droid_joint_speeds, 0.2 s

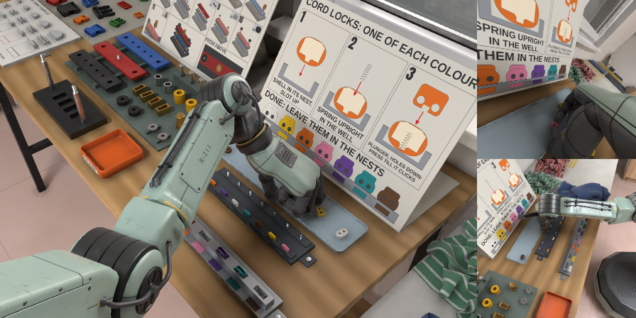R joints -8 39 62 -37 -100 85, 733 -38 5, 0 0 -100, 10 -99 0, 2, tips 22 40 129, 24 69 131, 8 52 83, -13 49 73. Torso joints 585. Base. Camera 162 -255 713, 62 36 -70, 49 -87 -1

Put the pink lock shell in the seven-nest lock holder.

[0.01, 0.00, 0.08, -0.01, -0.04, -0.07, 1.00, 0.000, 0.000, 0.000, 0.000, 0.000, 0.000, 0.000, 0.000, 0.000, 0.000, 0.000, 0.000, 0.000, 0.000, 0.000, 0.00]
